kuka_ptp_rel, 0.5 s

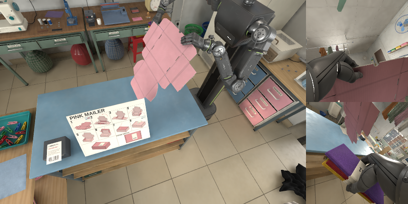R joints 64 97 -86 102 127 -34 -56, 426 -443 1061, 11 8 -99, 81 57 13, 51, tips 13 4 104, 18 68 106, 4 68 105, -10 68 102, -23 70 92. L joints 21 22 -19 135 22 -43 37, 504 51 1291, 61 -67 -42, -57 0 -82, 0, tips 13 -31 104, 17 -41 105, 3 -39 105, -10 -38 102, -23 -40 91. Torso joints 867. Base. Camera 976 653 1777, -26 -48 -84, -92 39 6

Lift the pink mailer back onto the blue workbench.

R: PTP_REL {A1 0.00, A2 0.03, A3 -0.01, A4 0.02, A5 0.04, A6 0.00, A7 -0.05}
R: GRIP(36.1)
L: SET_middle({middle_x -0.3, middle_y -8.3, middle_z 5.1})
SET_base({forward 19.5, left 18.1, turn_left -3.53})
